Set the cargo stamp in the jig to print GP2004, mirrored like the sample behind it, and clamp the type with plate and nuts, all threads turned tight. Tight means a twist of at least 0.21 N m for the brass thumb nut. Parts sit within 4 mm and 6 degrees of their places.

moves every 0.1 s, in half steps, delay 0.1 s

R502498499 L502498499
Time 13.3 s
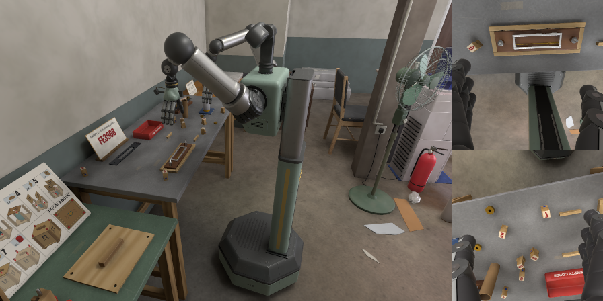C530 R476630640501600499467500406126t500425645i523574647m500574647r477574647e539542678 L436623549500600500534500594126t500576645i523426647m500426647r477426647e461534479

R502494499 L502494499
R502486499e497488500 L502486499e497488502
R502474499e496474501 L502474499e497474502
R503462498e496462501 L503462498e497462502
R503452498e497456500 L503454498e500458503
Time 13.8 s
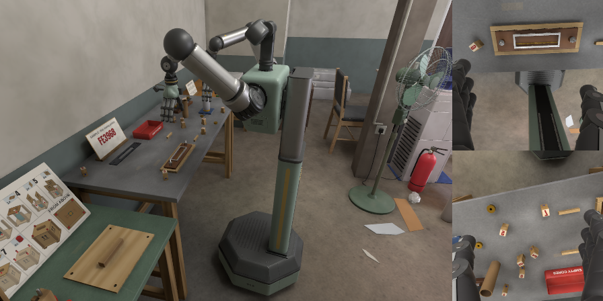C530 R476626640501600499467500406126t500425645i523574647m500574647r477574647e539539678 L436619549501600500534500594126t500576645i523426647m500426647r477426647e461531479

R502442499e499452496 L502442499e502454503
R502450499e498456497 L502448499e502456503
R502456499e496458498 L502456499e500458503
R502460499e494460499 L503462498e497460502
R502458499e497458500 L502460499e497460502
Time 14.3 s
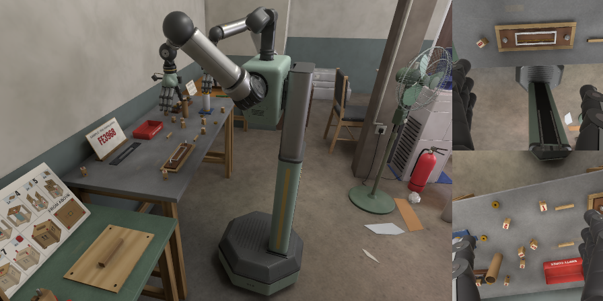C530 R476613640501600499467500406126t500425645i523574647m500574647r477574647e539527678 L436606549500600500534500594126t500576645i523426647m500426647r477426647e462519479

R503458498e497458500 L502458499e498460504
R503458498e497460500 L503458498e498460504
R503458498e494460499 L504458499e497460502
R502458499e494460499 L504458499e497460502
R502458499e496458498 L502458499e498460504
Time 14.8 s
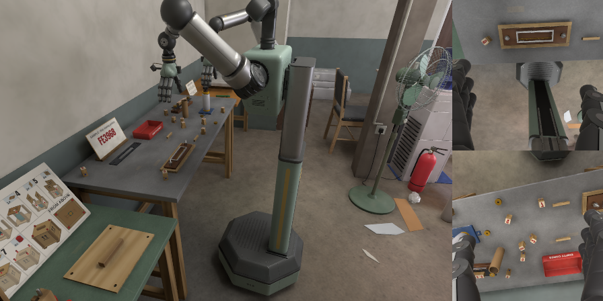C530 R476601640501600499467500406126t500425645i523574647m500574647r477574647e539516678 L436594549500600500534500594126t500576645i523426647m500426647r477426647e462508479

R502458499e496460498 L500458497e498460504
R503460498e496462501 L502460499e498462504
R503462498e496462501 L502462499e497462502
R502472499e493464500 L503472498e492466503
R502484499e493478500 L503484498e494478502
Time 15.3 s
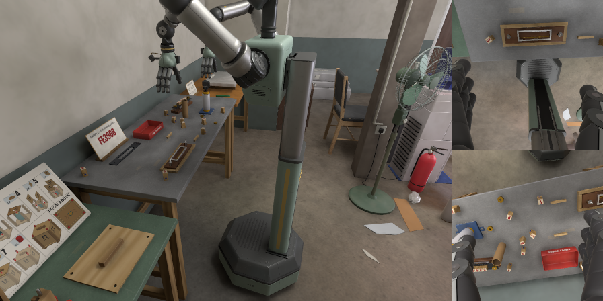C530 R476591640501600499467500406126t500425645i523574647m500574647r477574647e539505678 L436584549500600500534500594126t500576645i523426647m500426647r477426647e462497479

hold
R502498499
hold
hold
hold
Ri500502499r500502499
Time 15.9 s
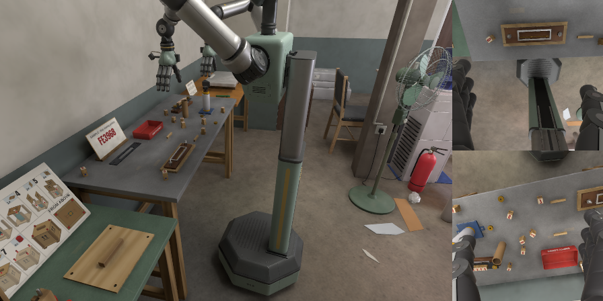C530 R476590640501600499467500406126t500425645i523574647m500574647r477574647e539502678 L436583549501600500534500594126t500576645i523426647m500426647r477426647e461494479

Ri500510496r500510496
Ri500517491r500517491
Ri500516491r500516491
Ri500516490r500516490
Ri500515489r500515489
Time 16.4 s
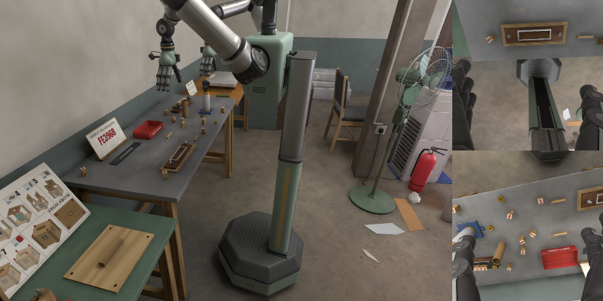C530 R476590640501600499467500406126t500425645i523589639m500574647r477589639e539502678 L436583549501600500534500594126t500576645i523426647m500426647r477426647e461494479

hold
hold
hold
B500500502
B501501507
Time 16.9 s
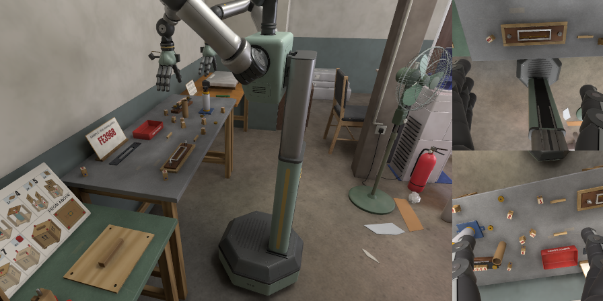C530 R476590640501600499467500406126t500424645i523602629m500574647r477602629e539502678 L436583549501600500534500594126t500576645i523426647m500426647r477426647e461494479

B503501514
B505502522
B506503530
B507504537
B509505544
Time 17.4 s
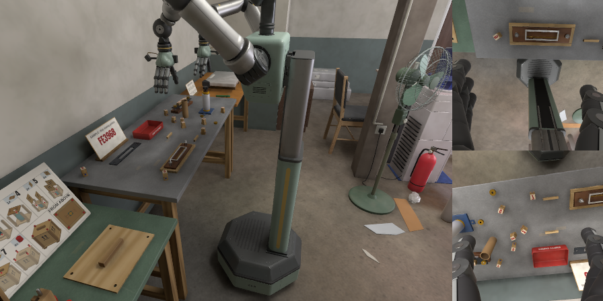C530 R467590633501600499474499403126t500424645i523602629m500574647r477602629e528502676 L434583539501600500526500596126t500576645i523426647m500426647r477426647e464494472

B510505550
B511506557
B512507562
B513507567
B513507571
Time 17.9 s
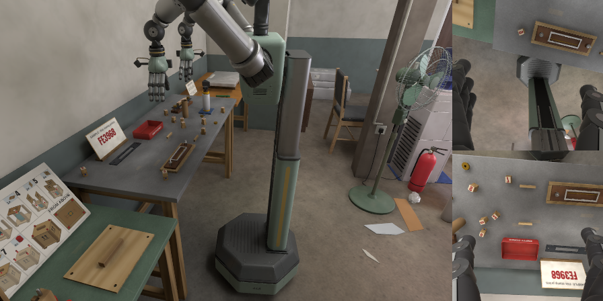C530 R445590611501600499495499400126t500424645i523602629m500574647r477602629e497502667 L433583512500600500506500600126t500576645i523426647m500426647r477426647e475494454

B514508575
B515509578
B516509580
B515509581
B516509584
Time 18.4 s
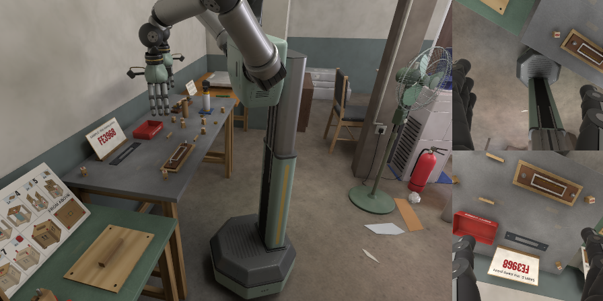C530 R423590573501600500524500403126t500424645i523602629m500574647r477602629e458502643 L440583476500600500476500597126t500576645i523426647m500426647r477426647e497494432

B516509582
B516509581
B515509581
B515509580
B514508577
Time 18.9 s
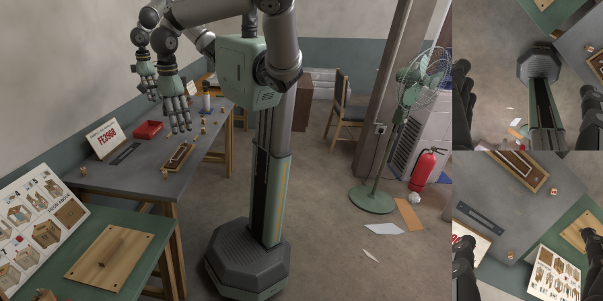C530 R413590528501600500553500415126t500424645i523602629m500574647r477602629e425502605 L459583440500600501447500585126t500576645i523426647m500426647r477426647e527494417

B514508573
B513507568
B512507564
B511506559
B511505553
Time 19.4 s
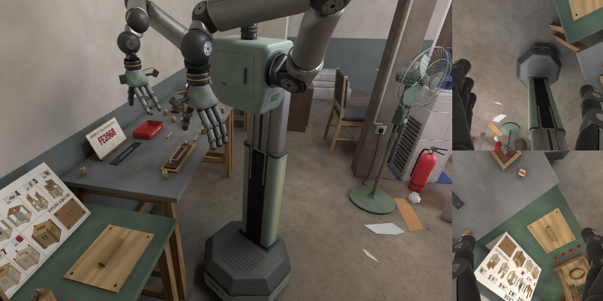C530 R416590489501600501573500432126t500424645i523602629m500574647r477602629e406502565 L483583416500600501427500568126t500576645i523426647m500426647r477426647e556494412

B509505547
B508504541
B506503533
B505503526
B504502518
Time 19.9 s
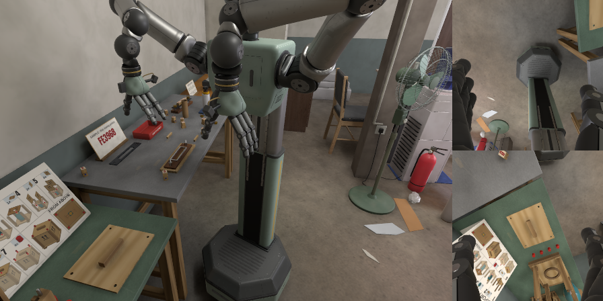C530 R422590466501600501583500445126t500424645i523602629m500574647r477602629e401502538 L501583405500600501417500556126t500576645i523426647m500426647r477426647e574494413

B502501511
hold
hold
R488508511t500501500 L516498498
R471520518500502500500t500504500m500496500 L536498489
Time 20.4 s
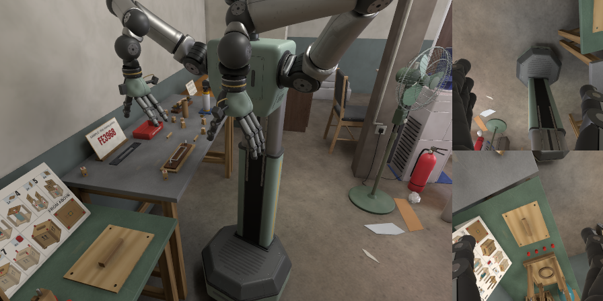C530 R424590463501600500585500447126t500424645i523602629m500574647r477602629e400502532 L504583404500600501416500554126t500576645i523426647m500426647r477426647e578494413

R453536527500506500500t500507500m500493500 L560500477
R436548534500506500500t500510500m500490500 L578500468
R421558544500506500500t500511500m500489500e473546544 L589498466
R413562550500508503500t500509500m500489500 L591498466
R407566552500510503500t500508499m500489499 L593498465e568520513
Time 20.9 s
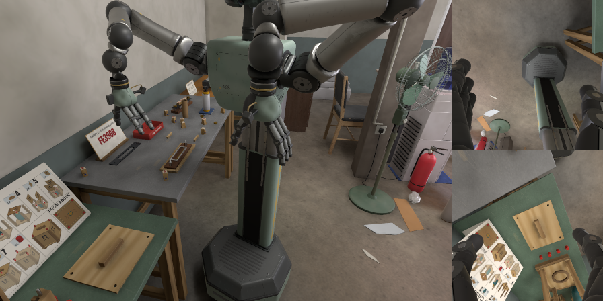C530 R406603472501600500582499443108t500436646i523602629m500561647r477602629e394511541 L523583396499600501416499554126t500576645i523426647m500426647r477426647e593497414

R409566551501508502500t500506499m500489499 L593500465e563520516
R406568551501508502500t500506500m500489500 L589500466
R407566549500508503500t500506500m500489500e482570543 L579500470
R407566549498508501500t500508500m500489500e484576539 L560498477
R409566551498508501500t500509500m500489500e489572533 L538498485
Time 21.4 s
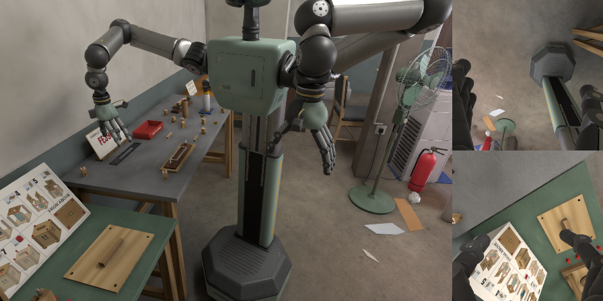C530 R381621485501600500577499436083t500444645i523602629m500545647r477602629e388528554 L546583386499600501416499554126t500576645i523426647m500426647r477426647e612505418

R407566552500508503500t500509500m500495500e494558522 L518498494
R409566551500508503500t500509499m500496500e496546515
R407566549500508503500t500509500e495542504
R408564547500508503500t500509500e494540495
R409566548501510502500t500501500m500493499e492536486
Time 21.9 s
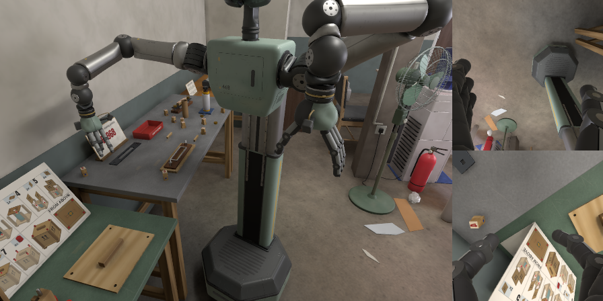C530 R355640499501600500572499431064t500456645i523602629m500537646r477602629e386544561 L549583385500600500416500554126t500576645i523426647m500426647r477426647e615506418

R411566547500510503500t500510499i500497503m500479496r500497503e492532479
R414564545498508501500t500502500i500501500m500500501r500501500e490528465
R418562544498506501500t500503500m500506501e490530455
R428558537500506503500m500511502e494536450
R441552530500506503500e494544450
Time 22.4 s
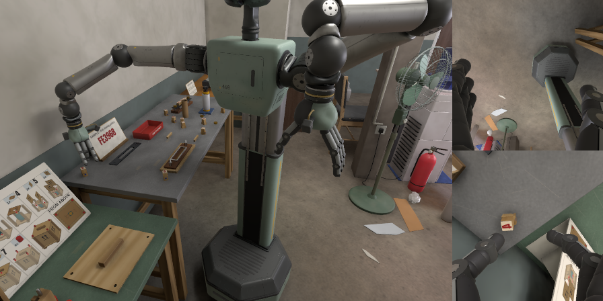C530 R331658512501600500566499425054t500462645i523602630m500533647r477602630e384553554 L549583385500600500416500554126t500576645i523426647m500426647r477426647e615506418

R461542518
R483530510
R495514504
R501502502
hold
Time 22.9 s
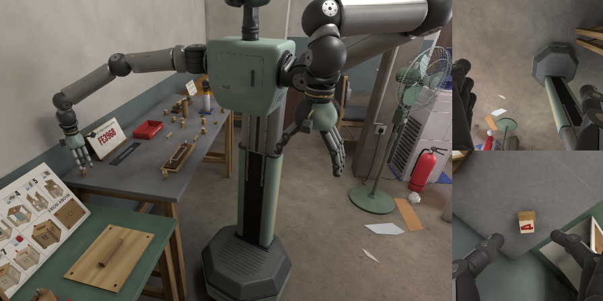C530 R323668515500600500565500424057t500462645i523601631m500536647r477601631e383560545 L549583385500600500416500554126t500576645i523426647m500426647r477426647e615506418

R503496500500502500500
hold
hold
hold
hold
R506496501 L507498503
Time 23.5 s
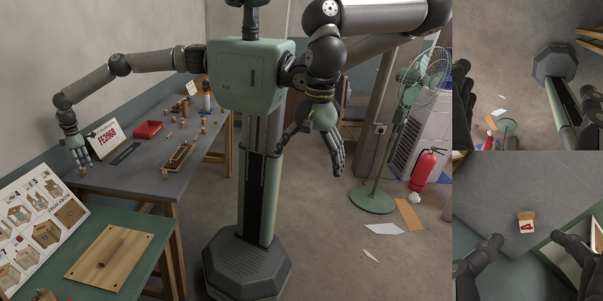C530 R323668515500600500564500423057t500462645i523601631m500536647r477601631e383561544 L549583385500600500416500554126t500576645i523426647m500426647r477426647e615506418

R506494501 L510498503
hold
hold
hold
R502512499500498500500t500501500m500499500
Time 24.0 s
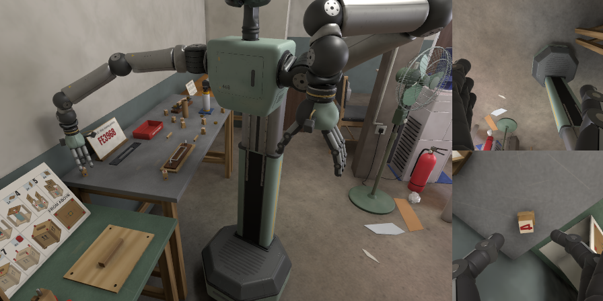C530 R323667515500600500564500423057t500462645i523601631m500536647r477601631e383560545 L549583385500600500416500554126t500576645i523426647m500426647r477426647e615506419

R500526500500496500500t500504500m500496500
R499540498501496502500t500508500m500492500
R499548498501496502500t500511500m500489500
R500542500t500512500m500488500
R501528502t500512500m500488500
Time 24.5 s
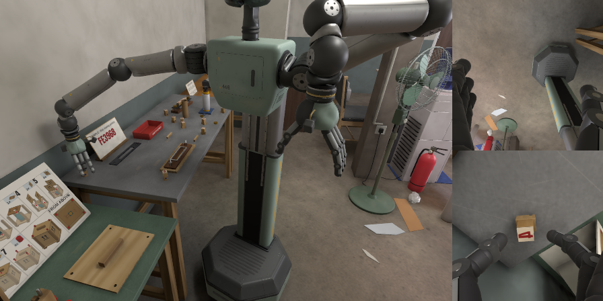C530 R323676515500600500566500425045t500467645i523601631m500530647r477601631e384566540 L549583385500600500416500554126t500576645i523426647m500426647r477426647e615506419

R503512500t500512500m500488500
Rt500504499i500501499m500494498r500501499
Rt500514495i500499501m500480492r500499501
Rt500504499i500501499m500494498r500501499
Rt500513495i500499500m500482493r500499500
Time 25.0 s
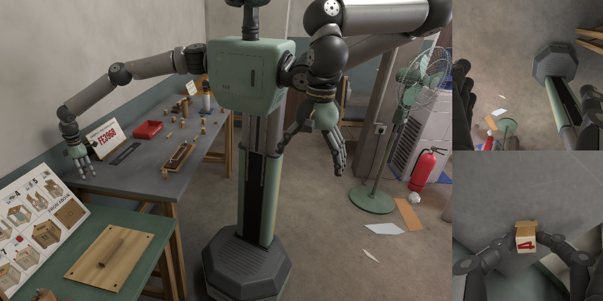C530 R322680515500600500567500425019t500480645i523601631m500516645r477601631e384569538 L549583385500600500416500554126t500576645i523426647m500426647r477426647e615506419

Rt500523490i500497502m500468483r500497502
R503494500t500529485i500494505m500460474r500494505
R509482499t500527486i500495504m500461476r500495504
R518468494t500526487i500496503m500463477r500496503
R544456483t500524488i500497502m500464478r500497502
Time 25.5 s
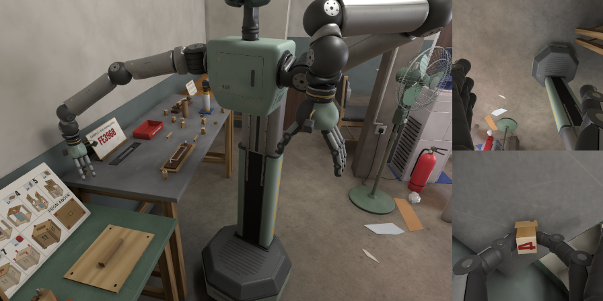C530 R323679515500600500567500425015t500482644i523593637m500515645r477593637e384567539 L549583385500600500416500554126t500576645i523426647m500426647r477426647e615506419

R568454471t500524489i500497502m500464479r500497502
R591458462
R605464454i500497502r500497502
R611470449e505478531
R611474449
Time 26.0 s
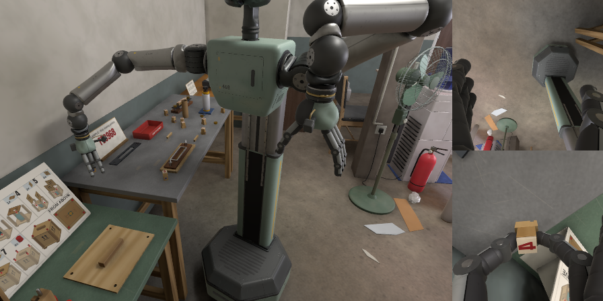C530 R342668506499600500567501425015t500482644i523590640m500515645r477590640e384559554 L549583385500600500416500554126t500576645i523426647m500426647r477426647e615506419

R610476451t500523489m500465480
R608476452
R597478457
R583482465
R561486476
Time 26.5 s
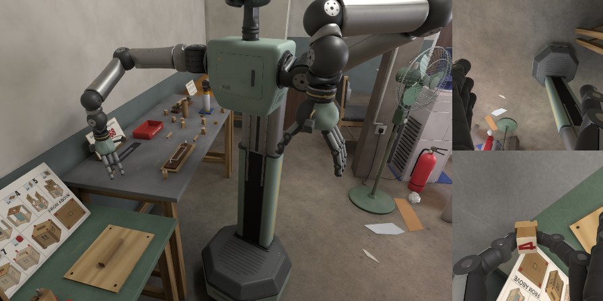C530 R370662493499600501567501425015t500482644i523587641m500515645r477587641e385556556 L549583385500600500416500554126t500576645i523426647m500426647r477426647e615506419

R538490485
R520496493
hold
hold
hold
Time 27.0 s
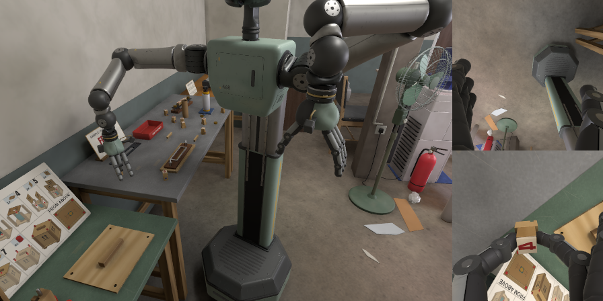C530 R380660489500600501567501425015t500482644i523587641m500515645r477587641e384556554 L550583385500600500416500554126t500576645i523426647m500426647r477426647e615506419

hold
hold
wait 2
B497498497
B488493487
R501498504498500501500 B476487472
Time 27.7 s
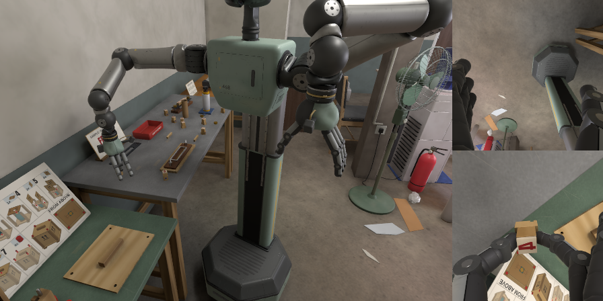C530 R379660489500600501566501425015t500482644i523587641m500515645r477587641e384556555 L549583385500600500416500554126t500576645i523426647m500426647r477426647e615506419

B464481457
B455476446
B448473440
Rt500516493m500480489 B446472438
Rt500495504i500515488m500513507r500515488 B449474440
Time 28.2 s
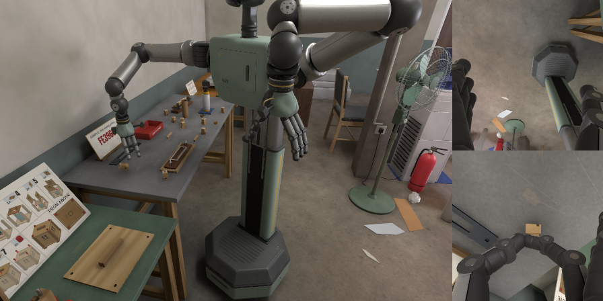C530 R378660537500600500553500415000t500489641i523587641m500501640r477587641e395556602 L529582407500600500426500567126t500576645i523426647m500426647r477426647e600507429

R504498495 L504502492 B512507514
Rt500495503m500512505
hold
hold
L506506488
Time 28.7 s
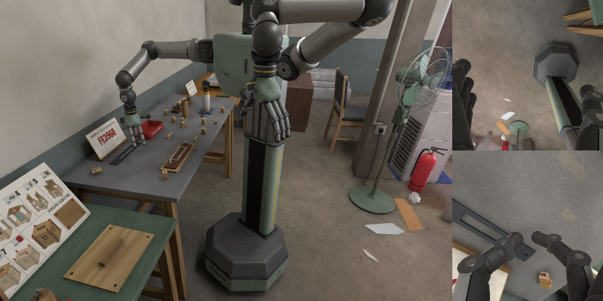C530 R377660548500600499550499414010t500485645i523602630m500513646r477602630e394556607 L523582413500600499428501570126t500576645i523426647m500426647r477426647e593507430

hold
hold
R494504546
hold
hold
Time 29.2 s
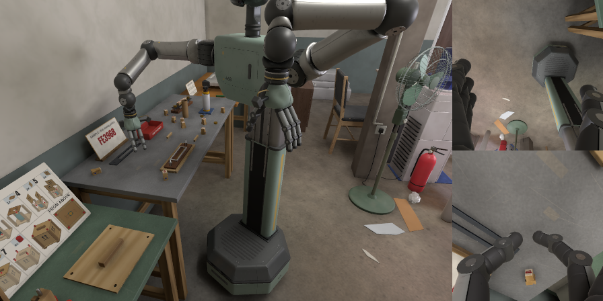C530 R381659548499600499551499414012t500485645i523602629m500514646r477602629e398556610 L529579415499600498427500569126t500576645i523426647m500426647r477426647e599506431

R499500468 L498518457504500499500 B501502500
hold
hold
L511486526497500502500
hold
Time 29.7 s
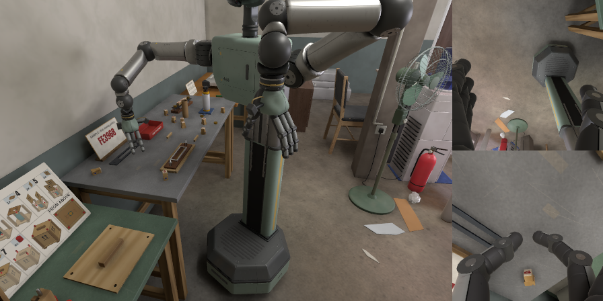C530 R380660543499600501551501414012t500485645i523602629m500514646r477602629e398556609 L528583408500600501427499569126t500576645i523426647m500426647r477426647e599506431

B500498502
B506495513
B514491530
B521488545
B524486551
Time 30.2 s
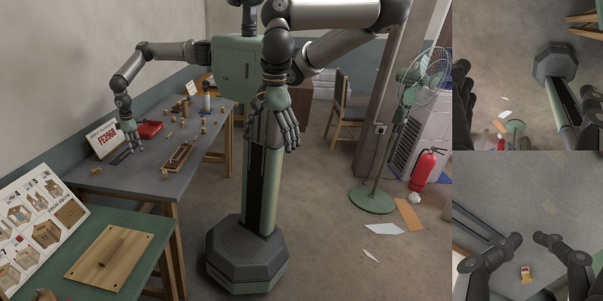C530 R377660539500600500555500416012t500485645i523602629m500514646r477602629e392556602 L530582410499600499425500566126t500576645i523426647m500426647r477426647e600506433

B521487546
B514491532
L506496508 B506496514
hold
hold
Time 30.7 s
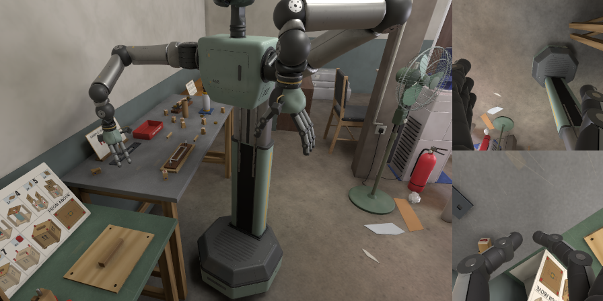C530 R369660513500600501566500425012t500485645i523602629m500514646r477602629e376556580 L537582407500600500416500555126t500576645i523426647m500426647r477426647e606506440

hold
hold
hold
hold
R501498502
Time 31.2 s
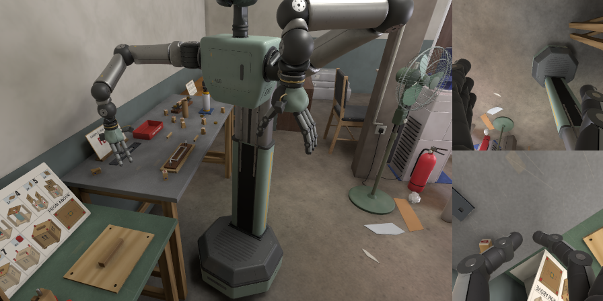C530 R370660514500600500566500425012t500485645i523602629m500514646r477602629e376556580 L539582408499600500416500555126t500576645i523426647m500426647r477426647e605506440

hold
hold
R489498505495500506500t500497500m500502500
R470500509489502513500t500494500m500506500
R448504517481504521500t500491500m500509500
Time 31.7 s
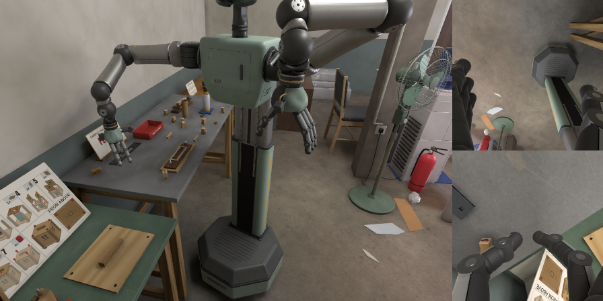C530 R369660514498600499566501425013t500484645i523602629m500514646r477602629e376556581 L539582408499600499416500555126t500576645i523426647m500426647r477426647e606506440

R432506522474504529500t500489500m500511500
R418512527468506538500t500488500m500512500
R412522529466506542500t500488500m500511500
R419530528470506537500m500508500
R435534522477504529500
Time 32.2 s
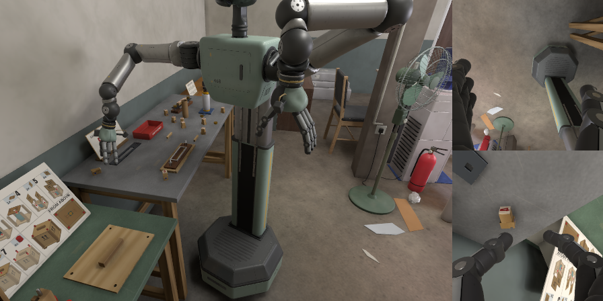C530 R349663519470592476562500421040t500471645i523602629m500528647r477602629e383558600 L539581408499600499416500555126t500576645i523426647m500426647r477426647e606506440

R459532512485502521500
R482526506493502510500
R497514502
R502504503
hold
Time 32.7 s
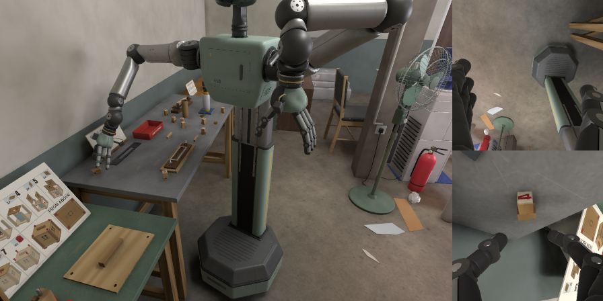C530 R338671522455583467560500420050t500466645i523602629m500533647r477602629e384559602 L538582408500600499416500555126t500576645i523426647m500426647r477426647e605506440

hold
hold
hold
R500516497t500503500m500497500
R499532496t500505499i500499501m500492498r500499501
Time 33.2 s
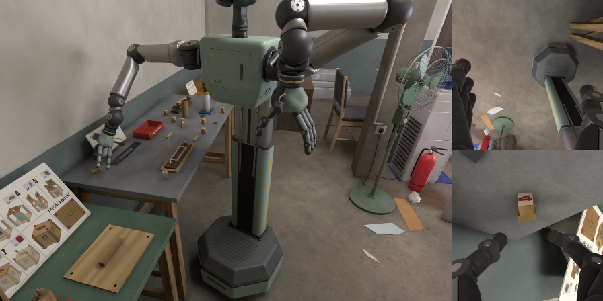C530 R338671522455583467560500420050t500466645i523602629m500533647r477602629e384559602 L538582408500600499416500555126t500576645i523426647m500426647r477426647e605506440

R500544497t500501500i500501500m500499500r500501500
R499548498498498501500t500503500m500496500
R500542500t500500501m500502501
R503530500
R503514500
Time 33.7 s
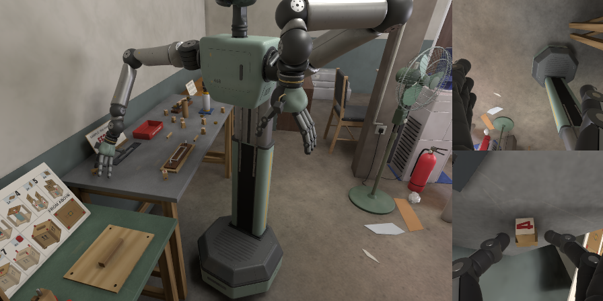C530 R338683521455583466560500420043t500469645i523602630m500529646r477602630e381563595 L538582408500600499416500555126t500576645i523426647m500426647r477426647e605506440

hold
R501498502
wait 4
R501498502
hold
hold
Rt500503499m500498500
Rt500506499m500495500
Rt500509500m500492500
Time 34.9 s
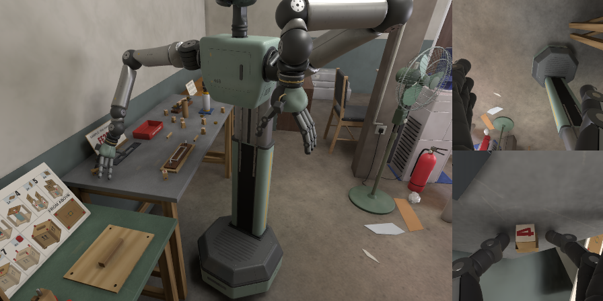C530 R338684521455583466560500420043t500469645i523601630m500529647r477601630e381564593 L538582408500600499416500555126t500576645i523426647m500426647r477426647e605506440

Rt500511500m500489500
Rt500512500m500488500
Rt500507498i500500499m500489497r500500499
Rt500501500i500501499m500499500r500501499
Rt500506498m500490497
